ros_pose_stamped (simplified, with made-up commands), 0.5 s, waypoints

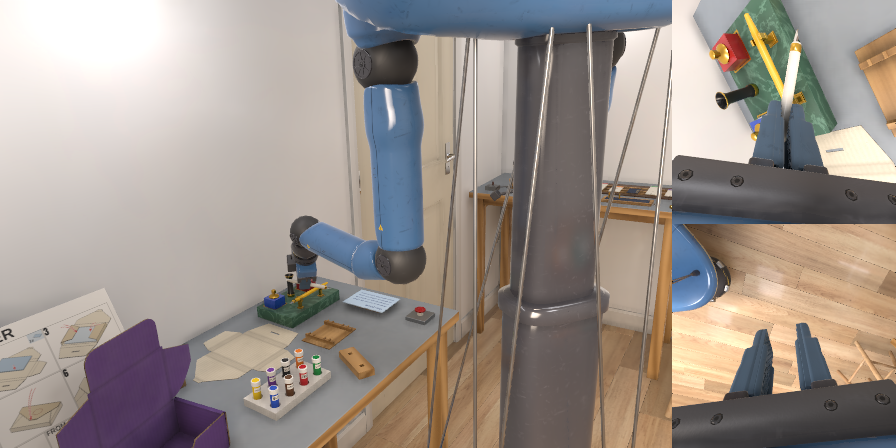R 489 -371 136, 0 0 -100, 90 -43 0, 26. L 482 316 121, 56 -4 -83, -82 12 -56, 9. Base. Camera -845 575 697, 92 -25 -30, -28 -96 -7
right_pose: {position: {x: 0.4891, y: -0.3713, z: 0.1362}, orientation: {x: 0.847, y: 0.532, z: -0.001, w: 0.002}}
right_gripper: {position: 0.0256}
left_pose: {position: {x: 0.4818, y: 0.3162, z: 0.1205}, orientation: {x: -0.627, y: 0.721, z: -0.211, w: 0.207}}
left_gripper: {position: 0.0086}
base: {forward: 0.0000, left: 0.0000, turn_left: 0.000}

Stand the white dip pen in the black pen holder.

right_pose: {position: {x: 0.4894, y: -0.3711, z: 0.1361}, orientation: {x: 0.847, y: 0.532, z: -0.001, w: 0.002}}
left_pose: {position: {x: 0.5710, y: 0.3309, z: 0.2037}, orientation: {x: -0.275, y: 0.845, z: -0.004, w: 0.458}}
left_gripper: {position: 0.0001}
